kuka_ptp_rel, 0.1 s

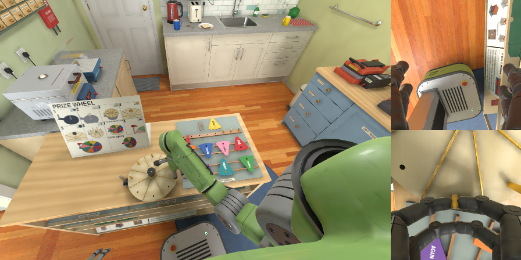R joints -24 -20 55 74 129 138 150, 420 -22 896, 0 0 -100, 100 3 0, 3, tips 18 -10 130, 18 9 130, -18 5 129, -18 -5 129. L joints 69 -15 -6 103 151 96 -115, 164 427 685, 0 0 -100, 95 -30 0, 126, tips 18 74 147, 18 -74 147, -18 -74 147, -18 74 147. Torso joints 768. Base. Head -20 52. Camera 102 10 1611, 58 -23 -79, -34 -94 2

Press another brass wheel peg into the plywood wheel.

R: PTP_REL {A1 0.01, A2 0.06, A3 -0.04, A4 -0.03, A5 0.01, A6 0.00, A7 -0.01}
R: GRIP(0.0)
R: SET_thumb({thumb_x 0.0, thumb_y -4.5, thumb_z 1.8})
R: SET_index({index_x 0.0, index_y 7.0, index_z 3.8})
R: SET_middle({middle_x 0.0, middle_y 6.0, middle_z 3.5})
R: SET_ring({ring_x 0.0, ring_y -6.0, ring_z 3.5})
